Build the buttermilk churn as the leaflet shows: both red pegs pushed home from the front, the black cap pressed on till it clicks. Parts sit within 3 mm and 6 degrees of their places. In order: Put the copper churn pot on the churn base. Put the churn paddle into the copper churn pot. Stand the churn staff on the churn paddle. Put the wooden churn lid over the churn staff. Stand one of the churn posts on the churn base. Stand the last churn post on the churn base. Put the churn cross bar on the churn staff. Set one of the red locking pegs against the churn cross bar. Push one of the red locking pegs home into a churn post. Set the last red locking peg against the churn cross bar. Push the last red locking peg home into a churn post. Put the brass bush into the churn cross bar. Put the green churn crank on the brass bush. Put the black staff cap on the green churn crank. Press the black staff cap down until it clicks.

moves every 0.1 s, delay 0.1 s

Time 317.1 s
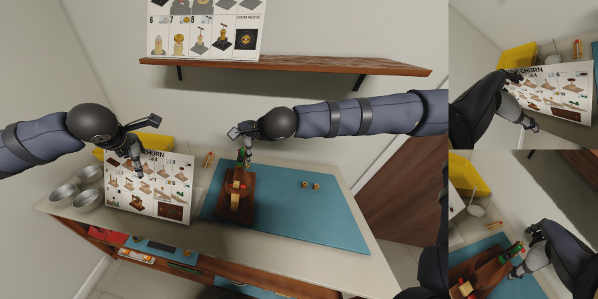C539 R516584358493597521469478592069t515488623i515602625m506543574r491540566l478539559e604527303 L433585337500600500542500409096t515513623i524394624m506394625r490460566l479461559e376549270

Rt500512501i500491500
Rt500514501i500489500
Rt500514500i500491499
Rt500512500i500490500
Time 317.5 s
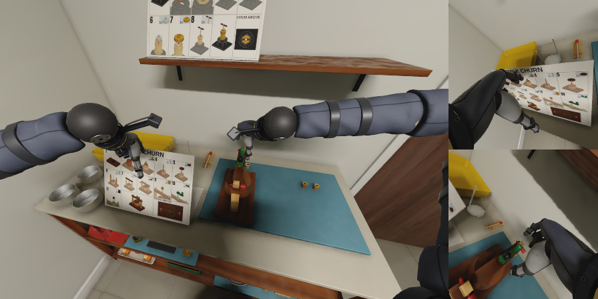C539 R516584358493597521469478592054t515499624i515593626m506543574r491540566l479539559e604527303 L433585337500600500542500409096t515513623i524394624m506394625r490460566l479461559e376549269

Rt500513500i500488500
Rt500514500i500488500
Rt500511500i500488500
Rt500509500i500490500
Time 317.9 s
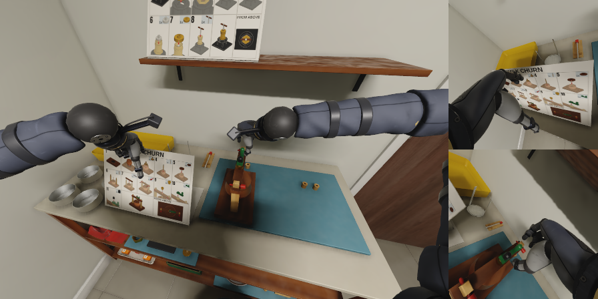C539 R516584358493597521469478592029t515517624i515578625m506543574r491540566l479539559e604527303 L433585337500600500542500409096t515513623i524394624m506394625r490460566l479461559e376549269

Rt500506500i500495500
Rt500502500i500496500
Rt500499500i500499500
Rt501506499i501491499m500500499r500500499l500500499
Rt500502500i500499500m500500501r499500500l501500500
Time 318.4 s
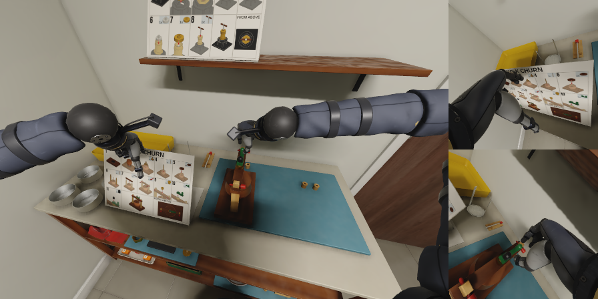C539 R516584358493597521469478592019t515523624i515570626m506543574r491540566l479539559e604527303 L433585337500600500542500409096t515513623i524394624m506394625r490460566l479461559e376549270

Rt500506499i500493499m500500499r500500499
Rt499499500i499503500m500500501r500500501l500500501
hold
hold
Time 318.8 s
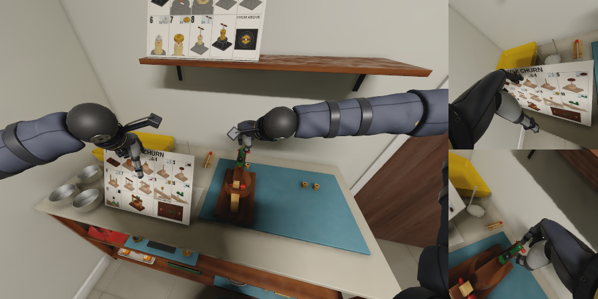C539 R516584358493597521469478592012t515527624i515565625m506543574r490540566l479539559e604527303 L433585337500600500542500409096t515513623i524394624m506394625r490460566l479461559e376549270

hold
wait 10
R500501500499500500500
R500502501498500499500
R499502501497500499500e495495501
